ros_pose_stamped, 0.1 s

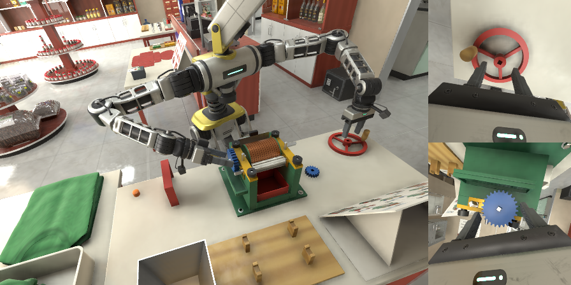R 360 -227 162, 44 78 -45, -88 27 -39, 86. L 473 332 67, 0 0 -100, -23 -97 0, 54. Base. Camera 809 -487 661, -69 35 -63, 52 85 -11
right_pose: {position: {x: 0.3599, y: -0.2275, z: 0.1615}, orientation: {x: -0.584, y: 0.621, z: 0.157, w: 0.499}}
right_gripper: {position: 0.0858}
left_pose: {position: {x: 0.4726, y: 0.3316, z: 0.0672}, orientation: {x: 0.993, y: -0.118, z: -0.001, w: 0.002}}
left_gripper: {position: 0.0540}
base: {forward: 0.0000, left: 0.0000, turn_left: 0.000}

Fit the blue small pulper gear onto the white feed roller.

right_pose: {position: {x: 0.3566, y: -0.2369, z: 0.1825}, orientation: {x: -0.584, y: 0.621, z: 0.157, w: 0.499}}
left_pose: {position: {x: 0.4725, y: 0.3316, z: 0.0672}, orientation: {x: 0.993, y: -0.118, z: -0.001, w: 0.002}}
